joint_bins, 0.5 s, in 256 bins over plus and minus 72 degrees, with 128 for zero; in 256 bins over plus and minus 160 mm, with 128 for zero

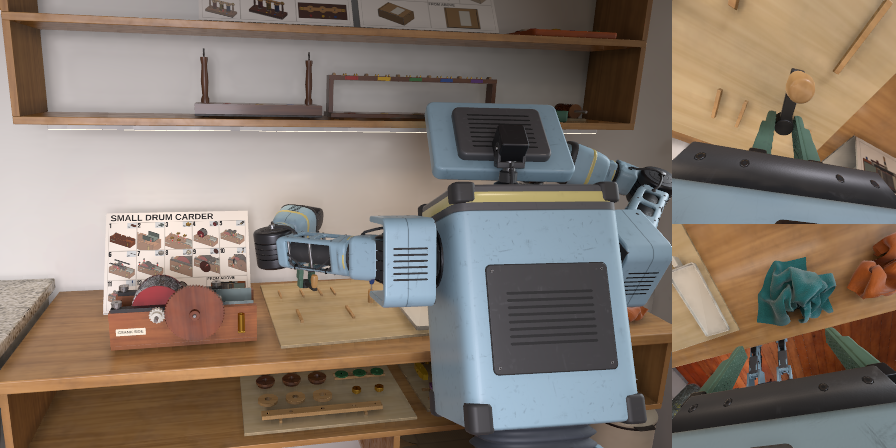R joints 138 49 -85 120 -64 102 -106, 382 -205 279, 0 0 -100, 0 -100 0, 110. L joints 103 51 -79 78 79 -88 47, 593 386 68, 9 3 -100, -35 94 0, 23. Torso joints 433. Base. Camera -1038 548 654, 96 -15 -24, -15 -99 2

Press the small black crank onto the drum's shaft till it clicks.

128 128 128 128 128 128 128 255 124 169 134 181 113 143 137 0 128 128 128 128
